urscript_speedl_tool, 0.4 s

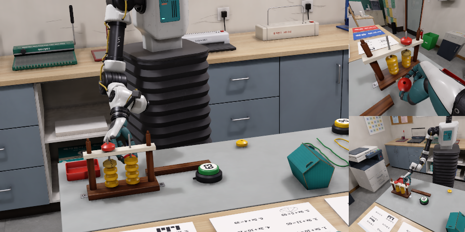R -189 720 1746, 44 82 -37, -65 0 -76, 22, tips 15 21 124, 16 72 126, 6 45 63, -10 42 56, -22 42 51. Base. Camera 1590, -2 32 95, 100 6 0

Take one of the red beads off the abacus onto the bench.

speedl(in_tool([-0.071, -0.008, 0.088, 0.05, 0.00, -0.07]), a=5)
rq_move(235)
set_thumb([-0.002, -0.010, 0.003])
set_index([-0.002, 0.010, 0.003])
set_middle([0.000, 0.000, 0.000])
set_ring([0.000, 0.000, 0.000])
set_little([0.000, 0.000, 0.000])
set_base([0.000, 0.000, 0.000])
